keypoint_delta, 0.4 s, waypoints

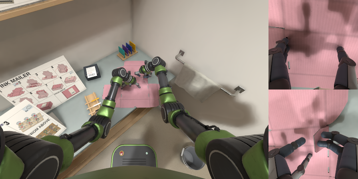R 71 750 602, -10 96 26, 99 10 1, 32, tips 0 -28 130, 12 27 131, -12 17 128. L -31 784 515, -2 98 17, 100 1 2, 126, tips 0 76 145, 12 -74 147, -12 -74 146. Base. Head 0 58. Camera 800, 0 85 53, 100 0 0

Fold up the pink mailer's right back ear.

R468530501493499500505501500t500500499i500500500m500512504 L498510499496498500512502502t500497501m500515505 B500500500
